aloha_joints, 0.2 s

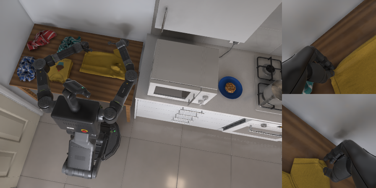R joints 96 19 -89 49 67 -56 36, 754 -166 825, 0 0 -100, 100 1 0, 17, tips 13 30 123, 23 61 128, 2 63 127, -13 61 122, -29 65 110. L joints 93 31 -86 81 54 -67 56, 666 140 815, 0 0 -100, -100 0 0, 0, tips 15 -38 125, 21 -51 126, 5 -50 126, -13 -47 122, -28 -49 109. Torso joints 180. Base. Camera -246 -421 2441, 34 1 -94, 16 -99 5
[1.615, 0.534, -1.495, 1.407, 0.940, -1.169, 0.981, 0.00, 0.015, -0.038, 0.125, 0.021, -0.051, 0.126, 0.005, -0.050, 0.126, -0.013, -0.047, 0.122, -0.028, -0.049, 0.109, 1.682, 0.338, -1.545, 0.851, 1.170, -0.986, 0.621, 0.18, 0.013, 0.030, 0.123, 0.023, 0.061, 0.128, 0.002, 0.063, 0.127, -0.013, 0.061, 0.122, -0.029, 0.065, 0.110, 0.180, 0.000, 0.000, 0.000]

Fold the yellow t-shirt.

[1.615, 0.534, -1.495, 1.407, 0.940, -1.169, 0.981, 0.00, 0.020, -0.077, 0.103, 0.019, -0.027, 0.114, 0.005, -0.037, 0.119, -0.013, -0.047, 0.122, -0.028, -0.050, 0.109, 1.679, 0.311, -1.543, 0.806, 1.178, -0.987, 0.597, 0.40, 0.013, 0.020, 0.123, 0.023, 0.074, 0.126, 0.003, 0.073, 0.126, -0.012, 0.071, 0.121, -0.027, 0.074, 0.109, 0.180, 0.000, 0.000, 0.000]
